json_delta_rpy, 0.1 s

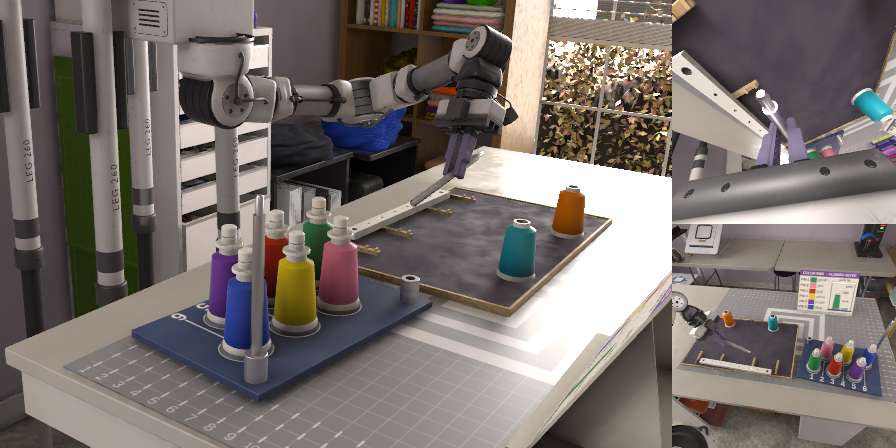R 650 147 100, 6 -50 -86, 97 -17 16, 11. Base. Camera 1244 -1022 436, -55 77 -32, 81 59 4

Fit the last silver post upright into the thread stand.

{"arm": {"position": {"x": 4.9, "y": -15.2, "z": 4.1}, "rotation": {"roll": 2.9, "pitch": -1.8, "yaw": -2.4}, "grip": 0.00}}
